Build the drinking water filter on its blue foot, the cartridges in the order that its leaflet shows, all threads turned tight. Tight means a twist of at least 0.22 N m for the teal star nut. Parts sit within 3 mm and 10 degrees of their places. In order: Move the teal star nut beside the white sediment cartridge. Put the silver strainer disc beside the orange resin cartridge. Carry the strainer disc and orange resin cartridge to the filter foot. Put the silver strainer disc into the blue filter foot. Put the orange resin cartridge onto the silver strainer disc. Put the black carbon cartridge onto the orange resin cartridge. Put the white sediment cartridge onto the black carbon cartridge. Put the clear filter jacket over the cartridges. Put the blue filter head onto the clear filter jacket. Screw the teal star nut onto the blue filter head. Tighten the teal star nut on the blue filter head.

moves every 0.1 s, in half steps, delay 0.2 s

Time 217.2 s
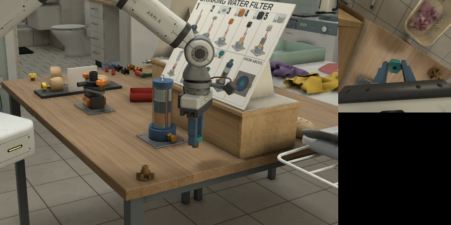C518 R518608538500600500462500408032e438501537

R471404558501488504500
R470406561501486502500
R471408563501486502500
R467412566501486502500
R465420571501486502500
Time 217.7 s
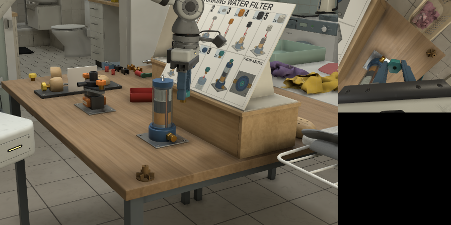C518 R510582553498600501472500404032e425490543

R462448582500484500500
R461478588501482498500
R468502576501484496500
R476510553501490496500
R487508527
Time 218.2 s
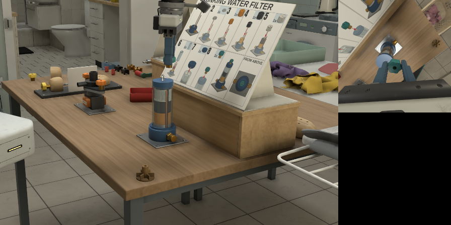C518 R500566573498600500486500401032e415483549

R497504509500498500500
hold
R500500500
R500500500
R500508500
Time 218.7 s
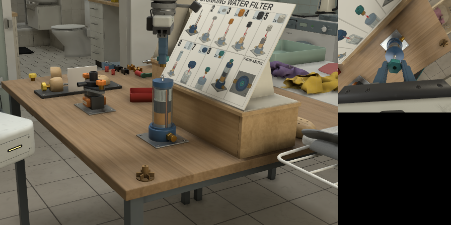C518 R497568580500600500491500400032e412482552

R500518500
R500522500
R499520498
R499516498
R500514500
